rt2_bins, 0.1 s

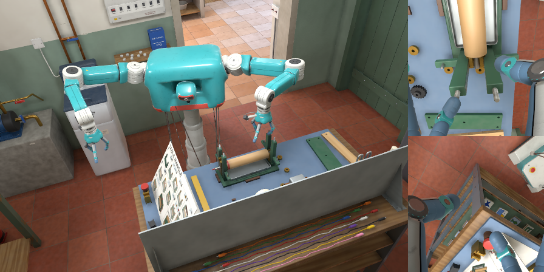R 422 -448 245, -1 0 -100, -11 99 0, 46, tips 0 -29 123, 96 0 109, 0 30 123, -96 0 109. L 399 372 262, 1 0 -100, -55 -83 0, 52, tips 0 33 123, 92 0 112, 0 -33 123, -95 0 110. Base. Camera 1532 138 1292, -74 -4 -67, 3 100 -8

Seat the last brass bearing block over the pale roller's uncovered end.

0 128 128 128 128 128 128 161 128 128 128 128 128 128 128 128 128 128 128 128 128 128 128 128 128 128 150 128 128 128 128 128 128 128 128 128 128 128 128 128 128 128
